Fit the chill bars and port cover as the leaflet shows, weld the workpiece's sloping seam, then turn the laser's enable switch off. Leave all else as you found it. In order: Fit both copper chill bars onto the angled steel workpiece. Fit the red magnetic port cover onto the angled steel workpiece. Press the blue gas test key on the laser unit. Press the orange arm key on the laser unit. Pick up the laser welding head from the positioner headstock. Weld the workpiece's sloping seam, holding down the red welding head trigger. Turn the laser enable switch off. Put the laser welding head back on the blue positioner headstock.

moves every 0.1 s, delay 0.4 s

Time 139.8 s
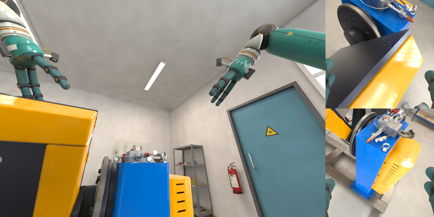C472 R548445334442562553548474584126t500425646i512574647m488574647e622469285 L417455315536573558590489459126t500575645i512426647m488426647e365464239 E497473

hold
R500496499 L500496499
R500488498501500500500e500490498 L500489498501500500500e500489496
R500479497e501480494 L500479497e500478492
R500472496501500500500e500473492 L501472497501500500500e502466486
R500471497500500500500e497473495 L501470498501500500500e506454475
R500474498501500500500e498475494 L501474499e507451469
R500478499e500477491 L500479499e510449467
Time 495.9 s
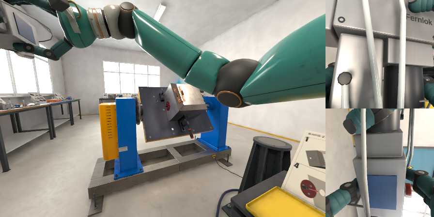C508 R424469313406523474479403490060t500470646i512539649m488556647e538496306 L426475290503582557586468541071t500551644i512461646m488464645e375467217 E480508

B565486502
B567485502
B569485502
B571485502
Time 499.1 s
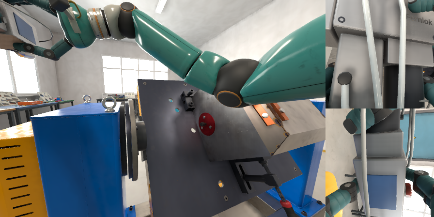C508 R424469313406523474479403490060t500470646i512539649m488556647e538496306 L426475291503582557586469541071t500551644i512461646m488464645e375467216 E480508

B511498500
B507498500
hold
hold
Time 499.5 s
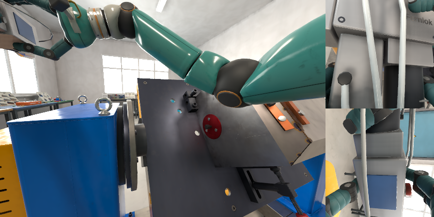C508 R424469313406523474480403490060t500470646i512539649m488556646e539496306 L426475291503582557586469541071t500551644i512461646m488464645e375467216 E480508

hold
hold
hold
hold
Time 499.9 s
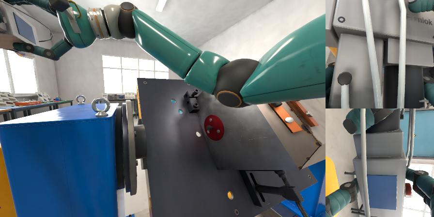C508 R424469313406523474480403490060t500470646i512539649m488556647e538496306 L426475291503582557586469541071t500551644i512461646m488464645e375467216 E480508

hold
hold
R501499499 L501494497501500502500
hold
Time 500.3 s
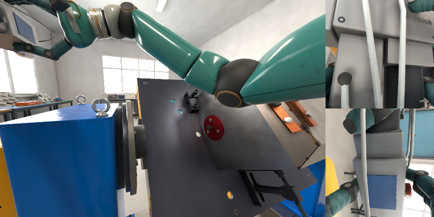C508 R424469313406523474480403490060t500470646i512539649m488556647e538496306 L426475290503582557586469541071t500551644i512461646m488464645e375467217 E480508

hold
hold
hold
hold
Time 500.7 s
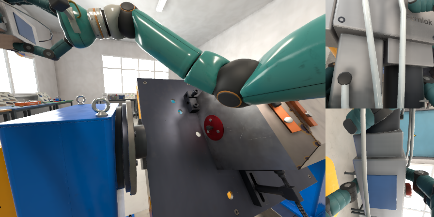C508 R424469313406522474480403490060t500470646i512539649m488556647e538496306 L426475291503581558586468541071t500551644i512461646m488464645e375467216 E480508

hold
hold
hold
hold
